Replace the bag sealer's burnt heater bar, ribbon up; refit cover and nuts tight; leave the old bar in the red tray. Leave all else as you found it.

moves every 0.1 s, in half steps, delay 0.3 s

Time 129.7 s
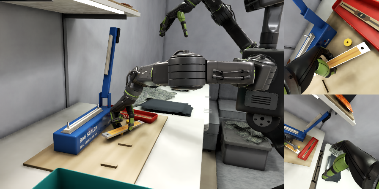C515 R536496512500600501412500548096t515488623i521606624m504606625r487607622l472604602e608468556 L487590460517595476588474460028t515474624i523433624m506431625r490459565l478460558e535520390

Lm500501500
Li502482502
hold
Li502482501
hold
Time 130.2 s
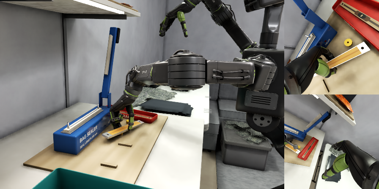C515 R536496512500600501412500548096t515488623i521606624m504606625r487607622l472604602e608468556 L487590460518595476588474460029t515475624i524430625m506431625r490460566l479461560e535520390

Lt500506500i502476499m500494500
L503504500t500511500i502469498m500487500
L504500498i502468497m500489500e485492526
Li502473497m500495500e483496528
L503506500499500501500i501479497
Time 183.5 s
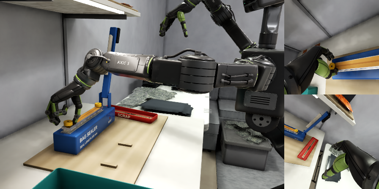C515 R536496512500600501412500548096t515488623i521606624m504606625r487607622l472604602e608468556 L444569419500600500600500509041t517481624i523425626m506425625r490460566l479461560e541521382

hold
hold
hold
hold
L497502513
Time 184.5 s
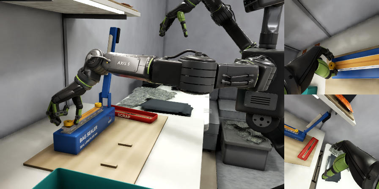C515 R536496512500600501412500548096t515488623i521606624m504606625r487607622l472604602e608468557 L443569422500600500600500509041t515481625i523425626m506425625r490460566l479461560e539521384

L466498481t499495500
L461502511t500494499
L473500543t501497500
L498498562t502499500
L538498557t506501500
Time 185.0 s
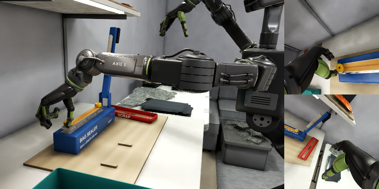C515 R536496511500600501412500547096t515488623i521606624m504606625r487607622l472604602e608468557 L436569414501600500600499509042t513482625i523425626m506425625r490460566l479461560e536520389

L566498534t509504501
L557498484t503503500
L531500450t500502500
L504502445
L483502456t497499500e471496541
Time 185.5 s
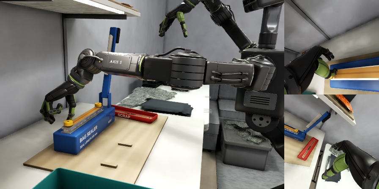C515 R536496512500600500412500548096t515488623i521606624m504606625r487607622l472604602e608468557 L440569425500600500600500509039t516480624i523425626m506425625r490460566l479461560e538520386

L466502481
L460498510t498494500
L471498541t500491500
L490496563t504482500
L529498561t511483500
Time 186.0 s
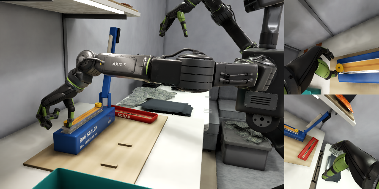C515 R536496511500600501412500548096t515488623i521606624m504606625r487607622l472604602e608468557 L436570414501600500600499509051t513492625i523425626m506425625r490460566l479461560e536520389

L565500541t514494500
L560500489t509503501
L535498451t503505501
L505500443t498507501
L483502450t492506500
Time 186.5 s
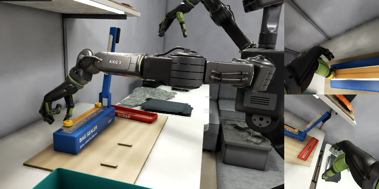C515 R535497512500600500412500548096t515488623i521606624m504606625r487607622l472604602e608468557 L440569425500600500600500509032t517473623i523425626m506425625r490460566l479461560e538520386

L466504472t489501500
L457504497t488492499
L466502529t487481499e442496593
L485502551t487470499e454494579
L521506545t491466498e480496535
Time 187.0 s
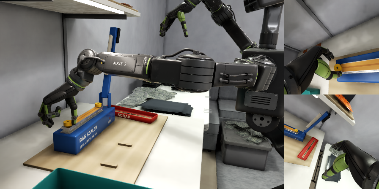C515 R536496512500600501412500548096t515488623i521606624m504606625r487607622l472604602e608468556 L437569416501600501600499509061t524501624i523425626m506425625r490460566l479461560e536520389

L553508528t499466497
L549502487t505471496
L528496456t508476496
L502494446t505482497
L481496452t500485497
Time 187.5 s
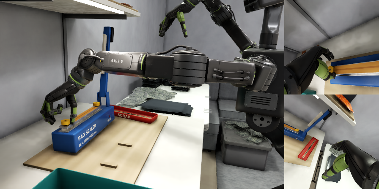C515 R535497511500600501412500547096t515488623i521606624m504606625r487607622l472604602e608468556 L440570424501600500600499510042t506483623i523425626m506425625r490460566l479461560e538519386

L461500471
L451502495t493479495
L461502527t492472495
L483506549t492468494
L523510544t496467494
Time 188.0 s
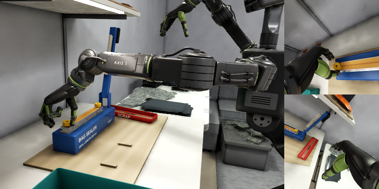C515 R537496512500600501412500548096t515488623i521606624m504606625r487607622l472604602e608468556 L437569417501600501600499509050t520491625i523425626m506425625r490460566l479461560e536520389

L557508526t503473495e501496496
L562506493t507487497
L552500468t506498500
L534500471t505503501m500505499
Lt504499500m500502499
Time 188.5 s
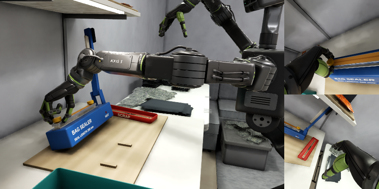C515 R535497511501600501412500547096t515488623i521606624m504606625r487607622l472604602e608468556 L440569424500600500600500510023t510461620i523425626m506421626r490460566l479461560e538519385

Lt501509503m500501500
L504500501t500514503
Lt499513502
hold
hold
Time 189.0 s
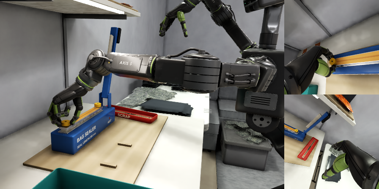C515 R535496512500600501412500548096t515488623i521606624m504606625r487607622l472604602e608468556 L444570419500600500600500509029t516470623i523425626m506426625r490460566l479461560e541520382

Lt500502500
L504500501t500495500i500507499m500505500
L499500501t500495500
L493500502500496500500i500501500m500505500
L497500500500472500500t500497500m500505500
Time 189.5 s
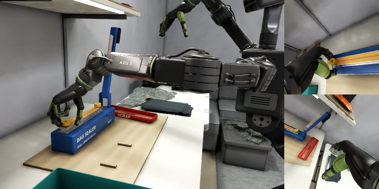C515 R536496512500600501412500548096t515488623i521606624m504606625r487607622l472604602e608468556 L444569419500600500600500509039t515480624i523425626m506426625r490460566l479461560e541520382

L504500501500452500500t500497500m500505500
L507498501500464500500t500497500m500505500
L508498499t500496500m500505500
L507498498m500500499
Lt500497499i500503499m500503498
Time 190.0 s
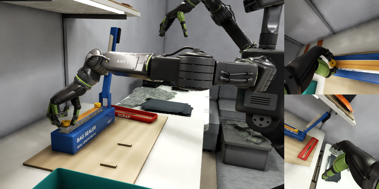C515 R536496512500600501412500548096t515488623i521606624m504606625r487607622l472604602e608468557 L443569420500600500595500531027t515473624i523428626m506435626r490460566l479461560e538518386

Lt501487496i500508498m500508496r500499498l500500498
L506498500499506499500t502478492i499513497m499513495r500500497
L506498500500536500500t503475491i499512497m499514495r500500497l501500497
L506498500500570500500t503475491m499514495r500500497
L507498501499582501500t501478492i499508498m500512495r500500497l501499498e488506513
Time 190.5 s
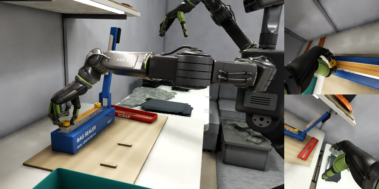C515 R536496512500600501412500548096t515488623i521606624m504606625r487607622l472604602e608468556 L443569419500600500594500533021t515470624i523433624m507436625r490460565l479461558e538518386

L507498504500578503500t497480493m500510496r500500497l500500498
L507496504501578501500t494478492i499512497m500510496r500500497l500500498
L507498507500578500500t494475490i499515496m500510495l500500498
L509498508500564500500t493475489r500499497l500499498
L512496508500536500500t491475489i499516495m500508496l500499498
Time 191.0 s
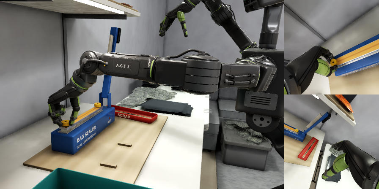C515 R536496511500600501412500547096t515488623i521606624m504606625r487607622l472604602e608468557 L443569418500600500596499471017t522468623i523432625m506441624r490460560l479460555e541521382

Lt488476489
Lt487476490r499499499l500499499
hold
Lt493487496i499509498m501504498r500499500
Lt500499500i500501500m500501500r501501500l500501500
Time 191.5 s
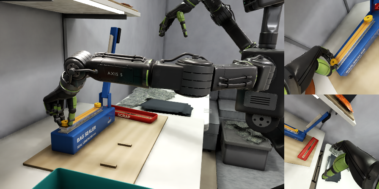C515 R535496511500600501412500547096t515488623i521606624m504606625r487607622l472604602e608468557 L442569418500600500579500439015t524467623i523432625m505442624r490459557l479459552e539522384

Lt500502500i500498500m500498500
Lt500503500i500496500m500496500
Lt497510500i500491500m500486500r500500502l500500502
Lt493525501i500479500m501470500r499499504l500500503
L510490506t493524501m502465499r499500505l500501503
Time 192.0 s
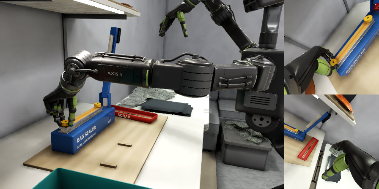C515 R536496512500600501412500548096t515488623i521606624m504606625r487607622l472604602e608468557 L442569418500600500579500439019t525469623i523429625m504441624r491459557l478460552e539522384

L508478499t494516500i500491500m502482500l501501505
L514462496500498500500m501497501
L529444491500494500500t498502500m500504501r500500502l501500504
L550440483500490500500r500500502l500500502
L578458473500488500500r500500502
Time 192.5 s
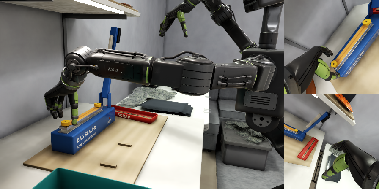C515 R536496512500600501412500548096t515488623i521606624m504606625r487607622l472604602e608468557 L443564420500600500579500438071t517495624i523410626m506408625r490460562l479461557e539521384

L597476466500488500500t499500500r500500502
L603486462500488500500
L601492461500488500500
L600494463501488499500r500500501
L586494469500490497500
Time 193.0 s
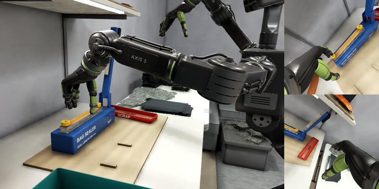C515 R536496512500600501412500548096t515488623i521606624m504606625r487607622l472604602e608468557 L463554411499600500585500447071t515496624i523410626m506410625r490460565l478461559e556524368

Re479518497 L564496479500494497500e512514495
L537498488
L517498496
hold
hold
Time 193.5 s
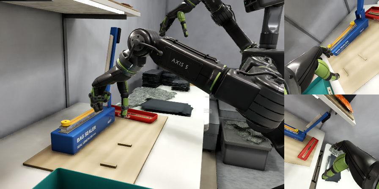C515 R536496512500600501412500548096t515488623i521606624m504606625r487607622l472604602e608468557 L482552404499600500589500454070t515496624i523410626m506410625r490460566l478461559e571531360

hold
hold
hold
hold
hold
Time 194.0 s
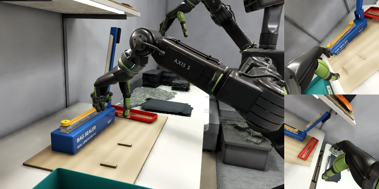C515 R536496512500600501412500548096t515488623i521606624m504606625r487607622l472604602e608468557 L482552404500600500589500454070t515496624i523410626m506410625r490460566l478461559e571531360

hold
hold
hold
hold
hold
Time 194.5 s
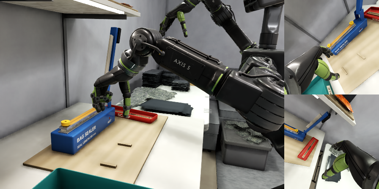C515 R536496512500600501412500548096t515488623i521606624m504606625r487607622l472604602e608468557 L482552404500600500589500454070t515496624i523410626m506410625r490460566l478461559e571531360

done
